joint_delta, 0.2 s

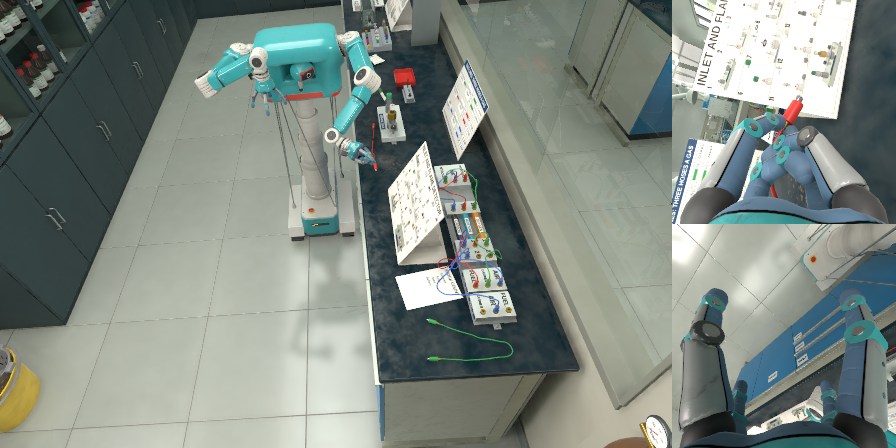R joints 86 40 -46 103 99 -115 -7, 400 -120 1176, 0 0 -100, 0 100 0, 126, tips 0 -73 123, 72 0 123, 0 72 123, -72 0 123. L joints 86 29 -111 70 -144 93 19, 643 316 994, 59 76 -27, 69 -64 -32, 0, tips 0 -18 96, 7 0 124, 0 17 68, -8 0 124. Torso joints 501. Base. Camera 2097 204 2226, -67 -4 -74, 4 100 -8

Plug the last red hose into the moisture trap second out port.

R500499499497499500497500t500500500 L499498500495500497498500t500494489i490500494m500501511r510500495 B526500500
